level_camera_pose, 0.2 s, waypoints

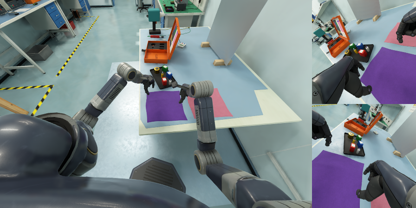R 152 504 406, -16 99 3, 19 0 98, 33, tips 15 14 124, 15 80 125, 6 44 74, -10 40 66, -21 39 60. L -36 503 471, 15 99 -8, -45 0 -89, 34, tips 15 -13 124, 15 -80 125, 6 -44 74, -10 -40 66, -21 -39 60. Base. Camera 615, 0 82 58, 100 0 0
R538626351484599503519500598033t500500500i500500500m500500500r500500500l500500500 L491626368515599492455500411034t500500500i500500500m500500500r500500500l500500500 B500500500

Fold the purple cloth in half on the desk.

L491625367515599492455500411034r500500499l501500500 B508444556
